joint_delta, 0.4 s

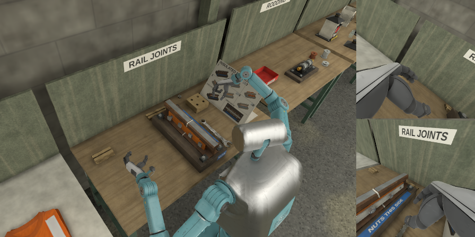R joints 92 58 -51 86 100 -81 26, 572 -280 258, -20 49 -85, 97 23 -10, 23, tips 15 20 124, 15 74 125, 6 43 74. L joints 1 54 15 126 42 -34 98, 548 332 182, 63 -74 -26, -76 -65 0, 71, tips 15 -4 125, 23 -89 125, 7 -90 126. Torso joints 211. Base. Camera -114 736 1329, 48 -48 -74, -64 -76 8

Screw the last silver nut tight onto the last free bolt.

R498501501497501501497501t500500500i499500500m500500499 L506498495501496496501501t500500500m500500500 B505489516
